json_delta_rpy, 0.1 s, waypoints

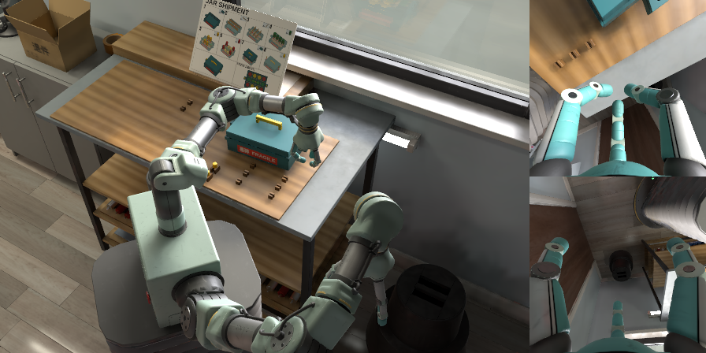R 377 -319 1274, 0 0 -100, 0 100 0, 142, tips 0 -82 147, 71 41 147, -71 41 147. L 515 326 1021, 8 8 -99, 75 65 11, 20, tips 0 19 144, 15 -8 144, -15 -9 144. Base. Camera -29 -919 2340, 21 66 -72, 95 -32 -2

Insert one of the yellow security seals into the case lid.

{"right": {"position": {"x": -0.2, "y": 0.3, "z": 0.2}, "rotation": {"roll": 0.0, "pitch": -0.1, "yaw": 0.0}}, "left": {"position": {"x": -58.9, "y": 56.2, "z": -14.7}, "rotation": {"roll": -0.6, "pitch": 1.4, "yaw": -4.6}, "grip": 0.15, "thumb": {"thumb_x": 0.0, "thumb_y": -1.5, "thumb_z": -0.1}, "index": {"index_x": -0.8, "index_y": -0.1, "index_z": 0.8}, "middle": {"middle_x": 0.8, "middle_y": 0.0, "middle_z": 0.8}}, "base": {"forward": -0.1, "left": -0.3, "turn_left": 0.0}}
